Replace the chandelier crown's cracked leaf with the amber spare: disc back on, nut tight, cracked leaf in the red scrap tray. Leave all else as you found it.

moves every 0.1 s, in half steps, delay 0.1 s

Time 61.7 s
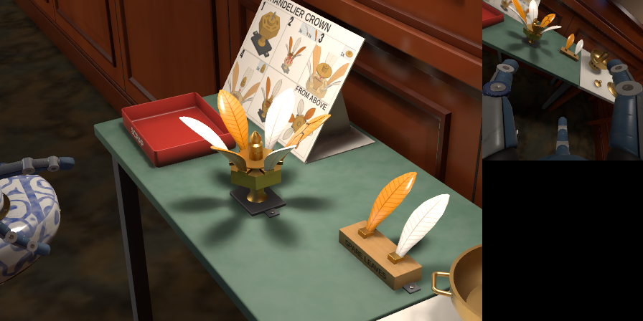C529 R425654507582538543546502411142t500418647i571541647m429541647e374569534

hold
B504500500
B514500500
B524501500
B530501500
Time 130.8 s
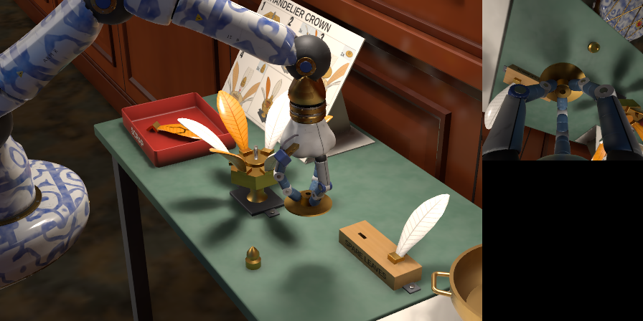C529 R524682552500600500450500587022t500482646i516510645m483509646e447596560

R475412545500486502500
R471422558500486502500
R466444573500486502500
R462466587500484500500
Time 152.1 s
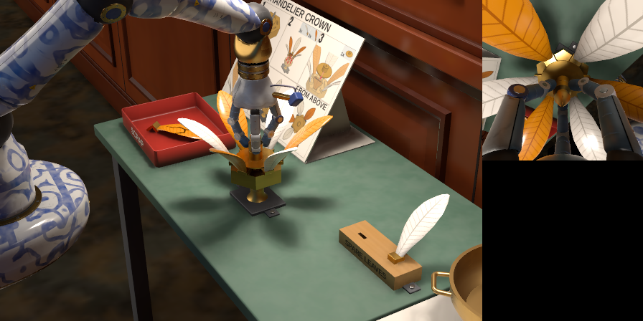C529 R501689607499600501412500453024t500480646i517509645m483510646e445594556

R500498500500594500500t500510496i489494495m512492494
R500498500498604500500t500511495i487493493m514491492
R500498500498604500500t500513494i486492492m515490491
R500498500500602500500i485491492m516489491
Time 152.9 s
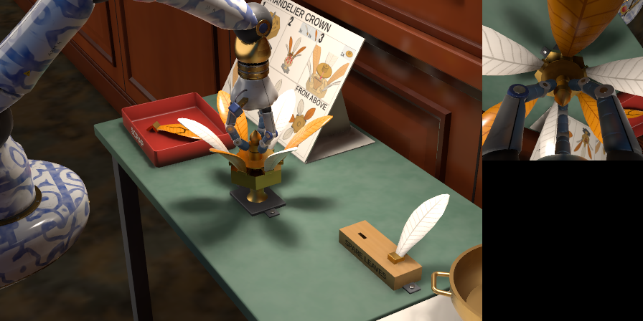C529 R501689607499600501456499590023t500480646i517510645m483510646e440588568

R500496500498604500500
R500496500500602500500
R500496498500604500500
R500496498500604500500
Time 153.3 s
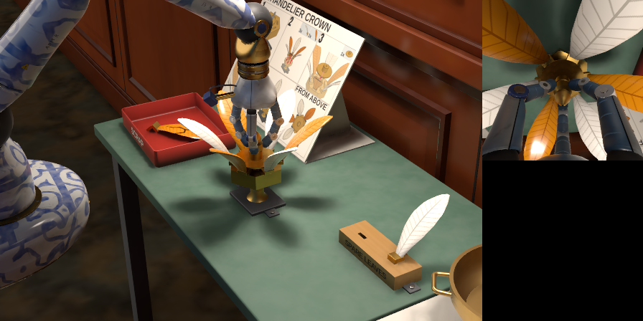C529 R501689607499600501533499595023t500481646i517510645m483510646e438587573

R500496498498604500500
R500496498498602500500
R500496498500604500500
R500496498500604500500
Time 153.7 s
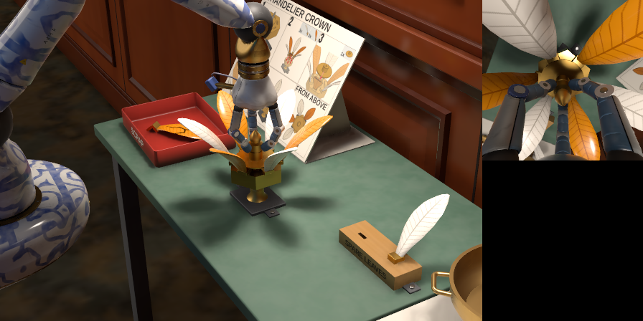C529 R501689607499600501585501552023t500480646i517510645m483510646e436587578

R500496498500606500500
R500496498498604500500
R500496498498604500500i484492491m514489491
R500496498500604498500
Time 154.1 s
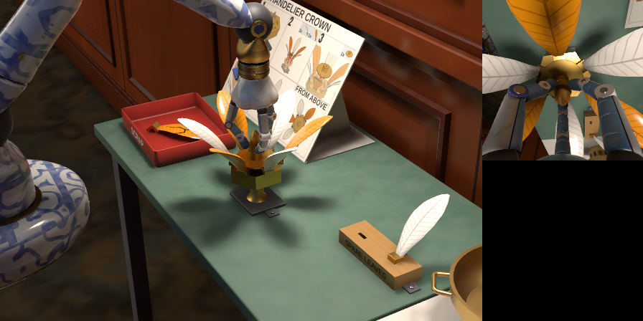C529 R501689607499600501594501465023t500480646i517509645m483510646e434587584

R500496498500602498500
R500494498500602500500
R500494498500604500500e495500517
R498496498498604500500
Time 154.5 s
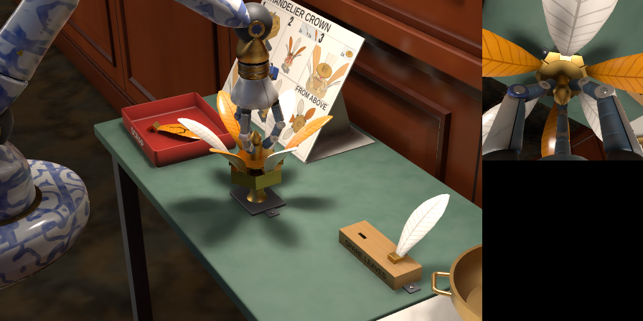C529 R501689607499600501541501409023t500480646i517509645m483509646e432587589

R498494498498604500500
R498494500500604500500
R500494500500604500500
R500494498500604500500
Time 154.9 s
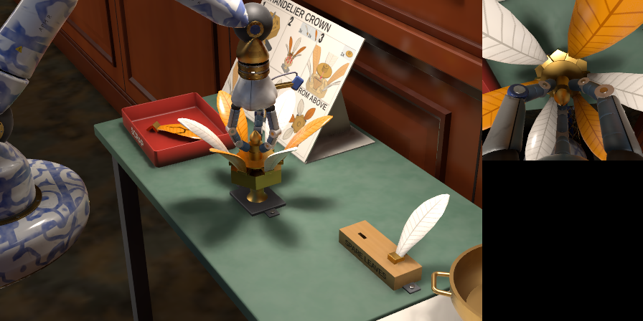C529 R501689607499600501464500407023t500480646i516509645m483509646e431588594

R498494500498604500500
R498494500498604500500t500514493i486491492m516490490
R500494500500600500500
R500494500500582498500
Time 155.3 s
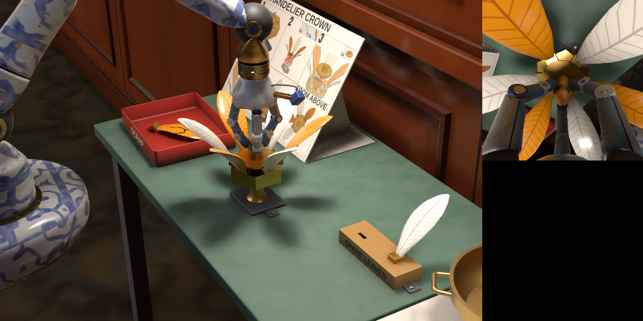C529 R501689607499600501412499452023t500480646i516509645m482509646e429590598

R500494500498558500500
R500494500500532500500
hold
hold
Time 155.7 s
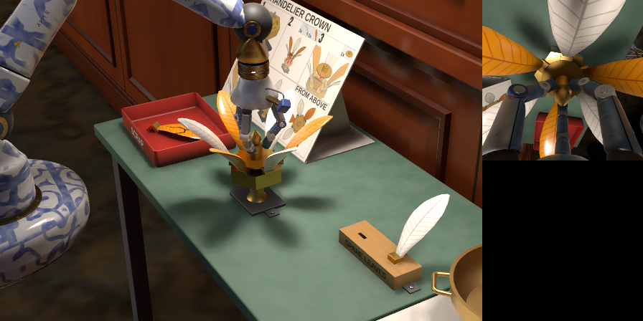C529 R501689607499600501401499487023t500480646i516510645m483510646e428591602

Rt500510495i489493494m512492493e497504509
R500496498500496500500t500503498i496498498m504497498
R500496500500478500500t500499500i501500500m499500500e497504509
R500496500500454500500t500499500i501500500m499501500
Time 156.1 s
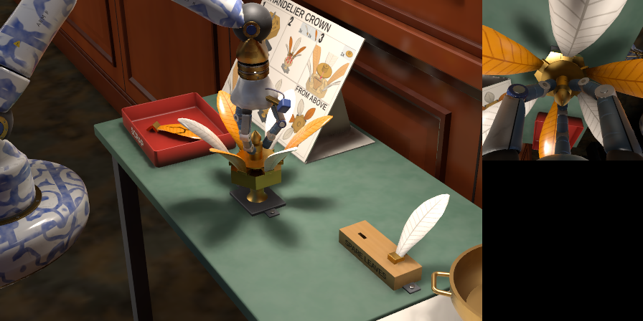C529 R501689607499600501401500483025t500480646i517510645m482510646e428592603

R498498500500428500500t500498500i502500500m499501500
R500500498500406500500t500498500i502500500m499502500
R500500498500398500500t500498500i502501500m499501500
R500500500500396500500
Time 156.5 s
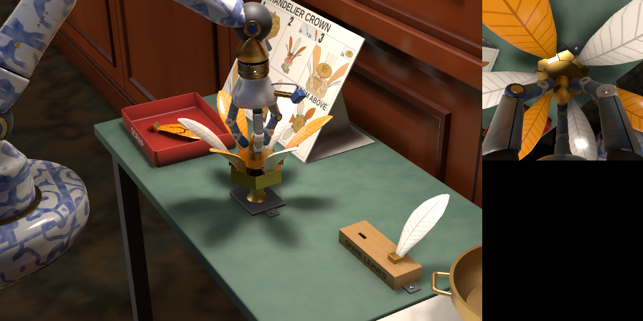C529 R501689607499600501428500431029t500477646i519511646m480511646e429590601

R500500500500396500500t500498500i502501500m498501500
R500498500500396500500
R498498500500396500500t500498501i502501501
R500500500502398500500
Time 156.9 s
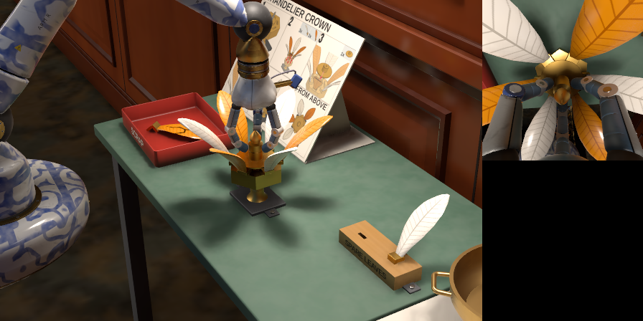C529 R501689607499600500499500400033t500475646i521512646m479512646e430588595

R500500500502398502500
R500500498500396500500
R500500500500396500500
R500500500500398500500
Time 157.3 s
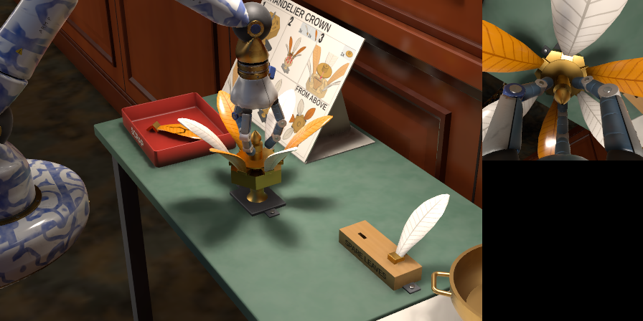C529 R501689607500600500571501429035t500474647i522513647m478512646e432587589

R500500500500396500500
R500498500500396500500
R500498500500398502500
R500500500500398502500
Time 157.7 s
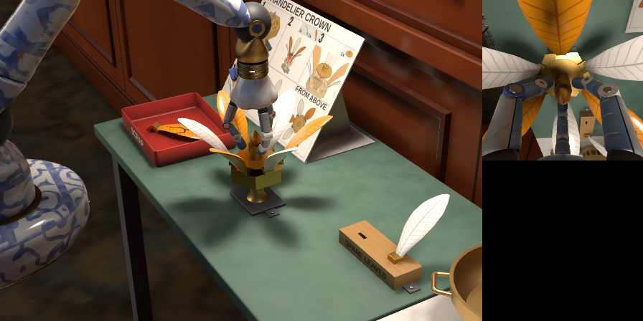C529 R501689607500600500600500501035t500474647i522513647m478512646e434586584

R500500500500396500500
R500500500502396500500
R500500500502398500500
R500500498500396500500
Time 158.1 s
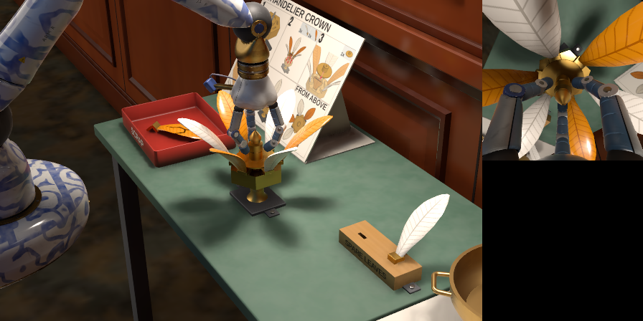C529 R501689607499600501569500572035t500474647i522513647m478512646e436586579

R500500500500396500500
R500500500500396500500
R500500500500396500500
R500500500500398500500
